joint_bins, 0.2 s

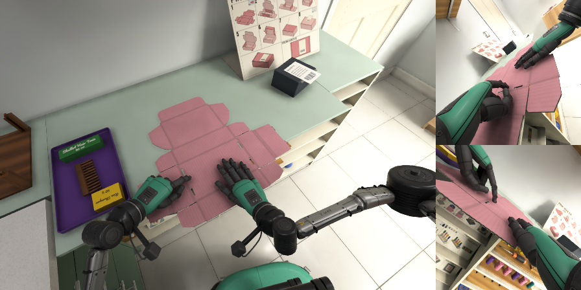R joints 67 21 -94 121 -3 -85 85, 420 90 847, 38 11 -92, 88 26 40, 32, tips 56 104 74, 26 145 94, 3 155 99, -18 147 96, -39 123 85. L joints -11 49 19 123 84 -56 -35, 443 269 888, 26 -23 -94, -68 65 -35, 0, tips 33 -78 94, 28 -110 122, 6 -40 64, -10 -37 59, -22 -38 54. Torso joints 225. Base. Camera 207 172 1464, 55 -9 -83, -21 -98 -3

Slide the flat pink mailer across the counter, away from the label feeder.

128 128 128 128 128 128 128 43 128 128 128 128 127 129 129 128 129 128 128 127 127 128 128 128 128 129 129 128 127 129 0 128 128 128 128 128 128 128 128 128 128 128 128 128 128 128 128 128 128 128
